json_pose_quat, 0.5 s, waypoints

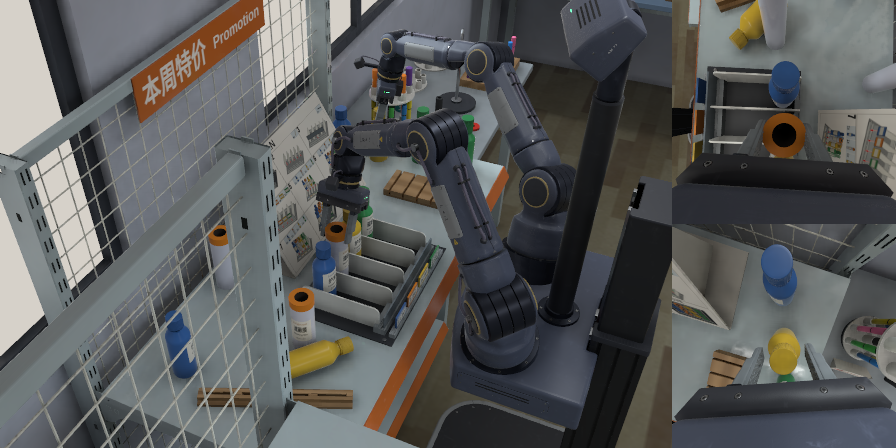R 603 -486 147, 18 8 -98, 38 -93 0, 58. L 485 38 147, 2 37 -93, 100 -5 0, 50. Base. Camera -113 1234 1278, 35 -69 -64, -90 -43 -2
{"right": {"position": [0.603, -0.486, 0.147], "rotation": [0.020, -0.977, -0.190, -0.097], "gripper": 0.058}, "left": {"position": [0.485, 0.038, 0.147], "rotation": [0.132, -0.710, -0.678, -0.137], "gripper": 0.050}, "base": [0.000, 0.000, 0.000]}

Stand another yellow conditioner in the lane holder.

{"right": {"rotation": [0.021, -0.977, -0.191, -0.096], "gripper": 0.000}, "left": {"position": [0.486, 0.038, 0.146], "rotation": [0.131, -0.710, -0.678, -0.137], "gripper": 0.065}}
